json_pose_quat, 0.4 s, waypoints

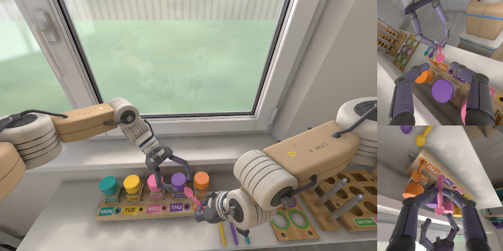R 334 -28 151, 37 33 -87, -76 65 -8, 6, tips 0 -11 146, 0 11 146. L 388 43 189, -39 -65 -66, -60 72 -35, 44, tips 0 30 146, 0 -30 146. Base. Camera 107 5 653, 79 4 -61, 5 -100 0
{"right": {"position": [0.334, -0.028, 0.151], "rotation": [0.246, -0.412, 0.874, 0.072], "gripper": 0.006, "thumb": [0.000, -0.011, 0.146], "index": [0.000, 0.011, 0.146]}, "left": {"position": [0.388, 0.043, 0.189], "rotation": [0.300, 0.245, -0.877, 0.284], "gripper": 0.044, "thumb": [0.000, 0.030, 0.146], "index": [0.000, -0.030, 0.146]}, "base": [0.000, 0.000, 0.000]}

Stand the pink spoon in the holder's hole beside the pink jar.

{"right": {"position": [0.334, -0.029, 0.150], "gripper": 0.000, "thumb": [0.000, -0.006, 0.144], "index": [0.000, 0.003, 0.143]}, "left": {"position": [0.382, 0.035, 0.185], "gripper": 0.037, "thumb": [0.000, 0.025, 0.146], "index": [0.000, -0.025, 0.146]}}
